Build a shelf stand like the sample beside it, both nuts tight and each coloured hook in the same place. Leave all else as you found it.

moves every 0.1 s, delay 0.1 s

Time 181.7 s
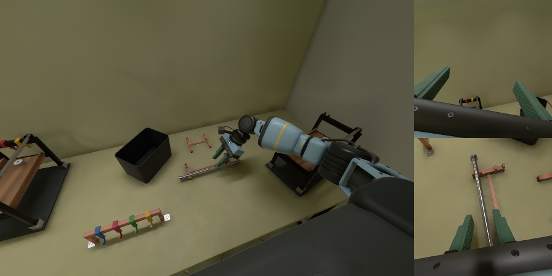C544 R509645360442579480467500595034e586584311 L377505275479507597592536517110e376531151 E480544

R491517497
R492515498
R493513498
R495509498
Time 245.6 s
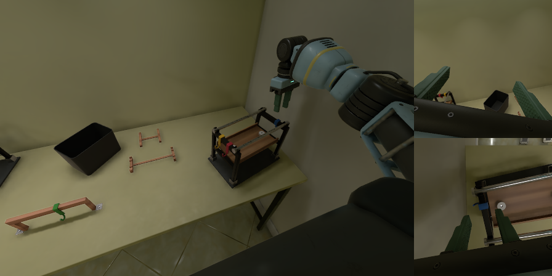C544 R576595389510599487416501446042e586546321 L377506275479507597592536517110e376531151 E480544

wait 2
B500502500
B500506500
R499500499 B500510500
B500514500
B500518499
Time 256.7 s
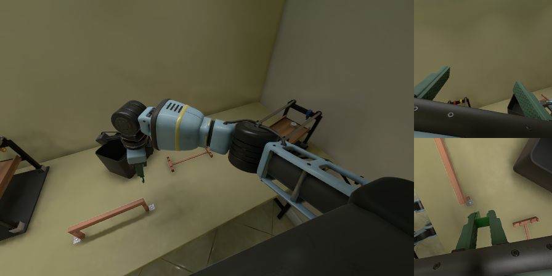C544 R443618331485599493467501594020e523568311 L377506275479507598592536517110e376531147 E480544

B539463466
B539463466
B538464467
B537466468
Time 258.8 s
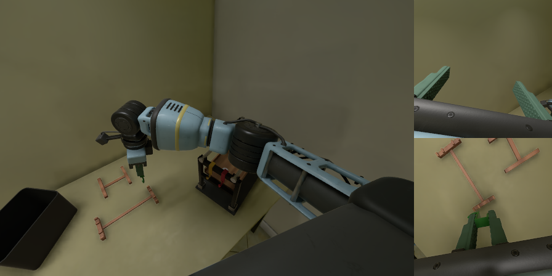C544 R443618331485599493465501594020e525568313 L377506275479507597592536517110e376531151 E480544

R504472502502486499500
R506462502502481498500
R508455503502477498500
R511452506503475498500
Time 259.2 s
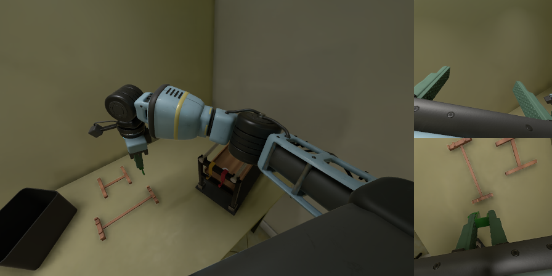C544 R445605332488599493446500584020e525561315 L377506275479507597592536517110e376531151 E480544

R515456508502476498500e505471506
R522463511501478498500
R530473516501480498500
R537482520501482499500e529486511
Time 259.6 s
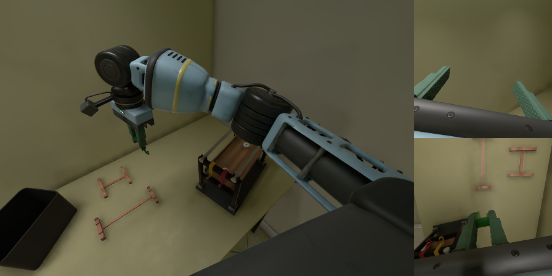C544 R452586335493599492420499560020e527549318 L377506275479507597592536517110e376531151 E480544

R543491522501484499500e536488512
R548496525501485499500e540492512
R550500526500486499500e541492510
R550501526499486499500e540492507
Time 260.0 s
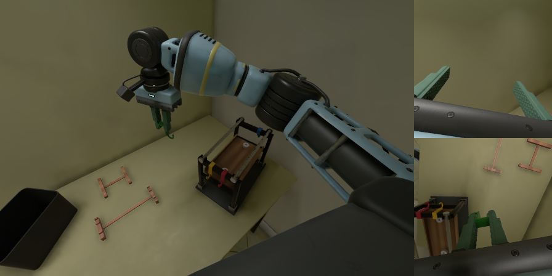C544 R470581345496600493407499537020e542545323 L377506275479507597592536517110e376531151 E480544

R550499527500486499500
R550501526500487498500
R550500526500487498500
R550500527500486499500
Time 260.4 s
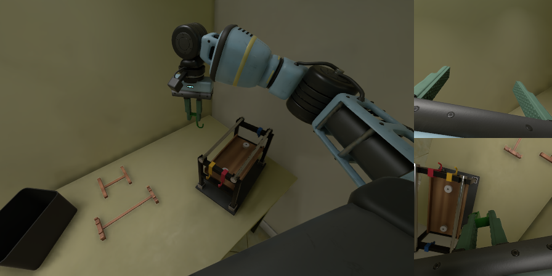C544 R495581358499600492401501515020e562543325 L377506275479507598592536517110e376531151 E480544

R550500527500486499500
R550500526500487499500e526496498
R549500526500486499500e523495497
R548501526500485499500e519496497
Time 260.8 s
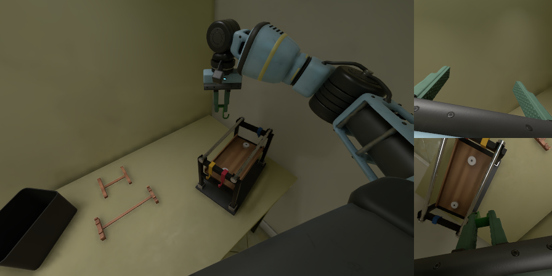C544 R515581368502600492400501496020e571542324 L377506275479507597592536517110e376531151 E480544

R545503524499484499500
R538507520499483498500
R531511517499481498500
R523516512499478499500
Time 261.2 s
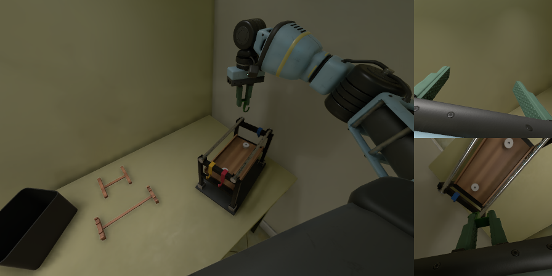C544 R534583378505599491404503472020e578542323 L377506275479507597592536517110e375531151 E480544

R518520509498475499500
R513524506498475498500
R508526504498476498500
R505526503498479499500
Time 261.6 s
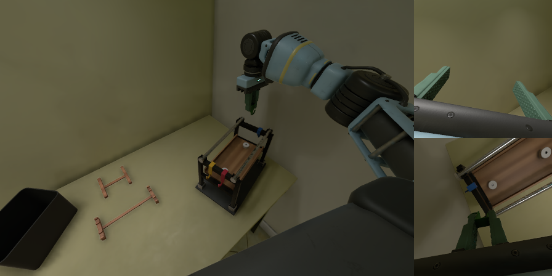C544 R543591382510599491420503441020e579545323 L377506275479507597592536517110e375531151 E480544

R504525502498484499500
R503521501498489500500
R502518501499493500500e500504500
R501512500
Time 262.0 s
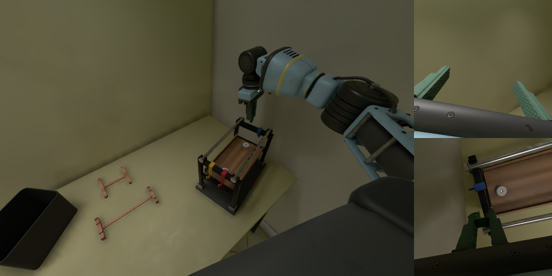C544 R545602383514599491437501422020e579550323 L377506275479507597592536517110e376531151 E480544

R500507500
R500503500
hold
hold
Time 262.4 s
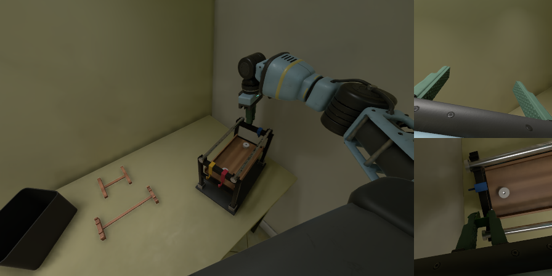C544 R545606383514599491440502420020e579551323 L377506275479507597592536517110e376531151 E480544

R500501500
R499502499
R498503498
R498503497
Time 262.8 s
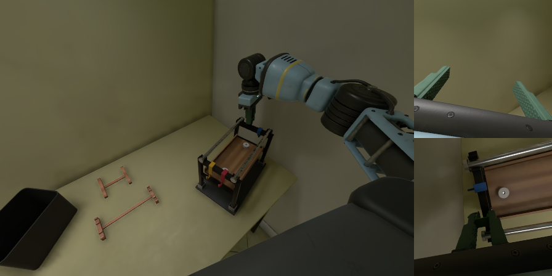C544 R545606383514599491440502420020e579551323 L377506275479507597592536517110e376531151 E480544

R498504497
R499504498
R499504499
R499505499
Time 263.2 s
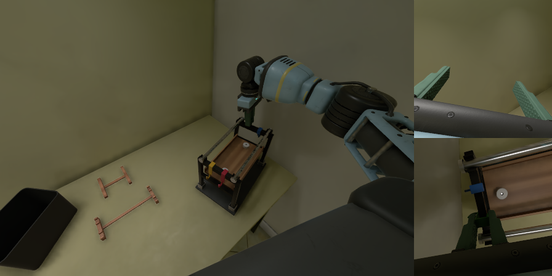C544 R545608382514599491439502420020e579552323 L377506275479507597592536517110e376531151 E480544

R499505499
R499505499499499501500
R499506499
R499506499
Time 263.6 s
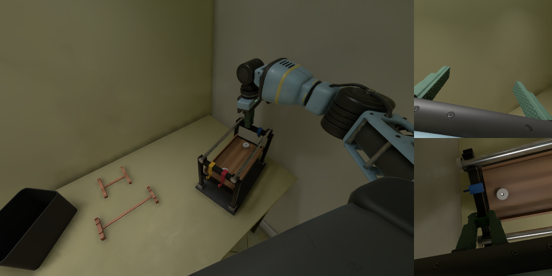C544 R545610382514599491440501420020e579553323 L377506275479507597592536517110e376531151 E480544

R499506499500500500500
R499506499
R499506499
R499507499
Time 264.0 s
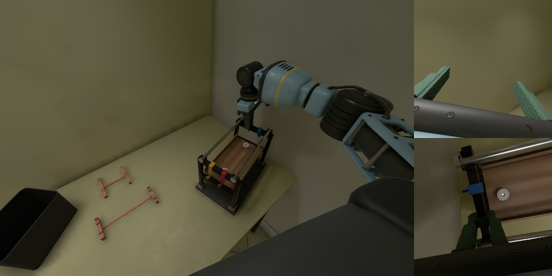C544 R545612382514599491440501420020e579554323 L377506275479507597592536517110e376531151 E480544

R499507499
R499506499
R499506499
R499507499
